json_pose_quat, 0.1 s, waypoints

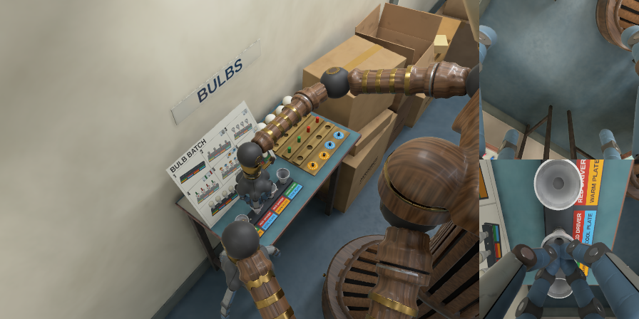R 553 262 98, 0 1 -100, -72 69 0, 0, tips 0 -9 180, 11 1 179, 1 11 179, -9 1 180. L 318 538 262, 0 0 -100, 0 -100 0, 195, tips 0 110 179, 110 0 179, 0 -110 179, -110 0 179. Base. Camera 52 723 1219, 48 -40 -78, -74 -66 -11
{"right": {"position": [0.553, 0.262, 0.098], "rotation": [0.002, -0.393, 0.920, 0.003], "gripper": 0.000, "thumb": [0.000, -0.009, 0.180], "index": [0.011, 0.001, 0.179], "middle": [0.001, 0.011, 0.179], "ring": [-0.009, 0.001, 0.180]}, "left": {"position": [0.318, 0.538, 0.262], "rotation": [0.001, 1.000, 0.000, -0.001], "gripper": 0.195, "thumb": [0.000, 0.110, 0.179], "index": [0.110, 0.000, 0.179], "middle": [0.000, -0.110, 0.179], "ring": [-0.110, 0.000, 0.179]}, "base": [0.000, 0.000, 0.000]}

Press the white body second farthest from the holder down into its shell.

{"right": {"position": [0.553, 0.262, 0.075], "rotation": [-0.002, -0.392, 0.920, -0.001], "thumb": [0.000, -0.004, 0.176], "index": [0.008, 0.002, 0.177], "middle": [0.002, 0.006, 0.176], "ring": [-0.003, 0.002, 0.176]}, "left": {"position": [0.318, 0.538, 0.261], "rotation": [0.000, 1.000, 0.000, -0.001]}}
